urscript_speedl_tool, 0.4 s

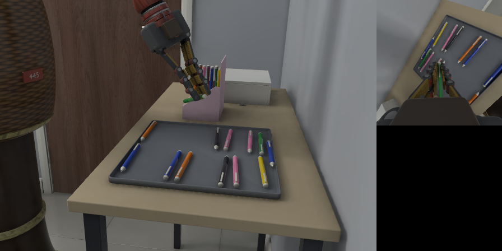R 27 203 798, 51 85 -13, -79 39 -48, 9. Base. Camera 347, 1 34 94, 100 -2 0

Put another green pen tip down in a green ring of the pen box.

speedl(in_tool([-0.092, -0.060, -0.048, 0.38, 0.22, -0.45]), a=5)
rq_move(254)
set_base([0.000, 0.000, 0.000])
